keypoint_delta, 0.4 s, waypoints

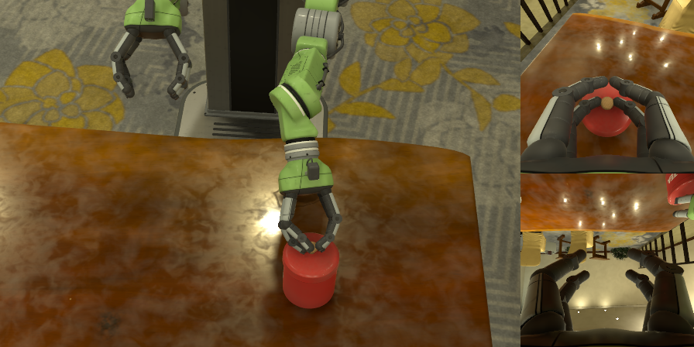R -172 958 1002, -2 58 -82, 100 0 -3, 59, tips 18 -37 146, 18 37 146, -18 37 147, -18 -37 146. L 102 1174 842, 13 59 -80, -99 0 -16, 1, tips 18 10 144, 18 -7 142, -18 -16 146, -18 17 146. Camera 1317, 1 76 65, 100 -1 0

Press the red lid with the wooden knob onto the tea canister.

R500500500495500500504500500t500500500i500500500m500500500r500500500 L499511500496500500505500501t500501500i500500500m500510496r500491497
